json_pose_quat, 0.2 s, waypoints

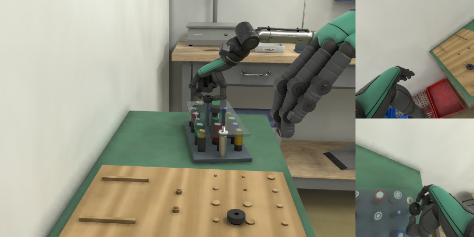R 525 -479 898, 0 -1 -100, 86 -51 0, 22, tips 17 21 106, 17 73 108, 6 43 73, -10 40 62, -21 39 57. L 441 295 1094, 0 1 -100, -100 1 0, 96, tips 15 12 123, 21 -106 124, 4 -106 125, -13 -107 122, -28 -104 102. Base. Camera 603 702 1227, 1 -95 -31, -100 -1 1
{"right": {"position": [0.525, -0.479, 0.898], "rotation": [0.002, 0.869, 0.494, -0.004], "gripper": 0.022, "thumb": [0.017, 0.021, 0.106], "index": [0.017, 0.073, 0.108], "middle": [0.006, 0.043, 0.073], "ring": [-0.010, 0.040, 0.062], "little": [-0.021, 0.039, 0.057]}, "left": {"position": [0.441, 0.295, 1.094], "rotation": [0.001, -0.705, 0.710, 0.003], "gripper": 0.096, "thumb": [0.015, 0.012, 0.123], "index": [0.021, -0.106, 0.124], "middle": [0.004, -0.106, 0.125], "ring": [-0.013, -0.107, 0.122], "little": [-0.028, -0.104, 0.102]}, "base": [0.000, 0.000, 0.000]}

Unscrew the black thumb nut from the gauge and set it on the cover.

{"right": {"position": [0.526, -0.480, 0.897], "rotation": [0.003, 0.765, 0.645, -0.004], "middle": [0.006, 0.044, 0.074], "ring": [-0.010, 0.040, 0.064], "little": [-0.020, 0.039, 0.059]}}
